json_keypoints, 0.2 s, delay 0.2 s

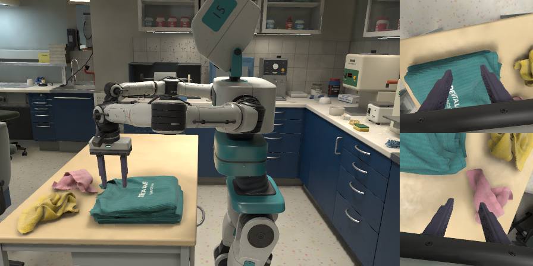R 620 -156 990, 18 10 -98, 98 10 19, 54. L 494 190 972, -1 -14 -99, 100 -5 0, 60. Base. Camera 222 1250 1442, -2 -96 -26, -100 2 2
{"right": {"points": [598.2, -168.1, 1106.9, 584.0, -160.0, 982.5, 656.0, -152.6, 996.6]}, "left": {"points": [494.4, 206.9, 1090.4, 533.5, 187.9, 971.7, 453.7, 191.8, 971.6]}, "base": [0.0, 0.0, 0.000]}

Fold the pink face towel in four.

{"right": {"points": [640.5, -182.5, 1112.8, 643.7, -180.7, 987.9, 710.2, -178.9, 1009.2]}, "left": {"points": [494.3, 206.9, 1090.6, 533.5, 187.9, 971.8, 453.6, 191.8, 971.8]}}
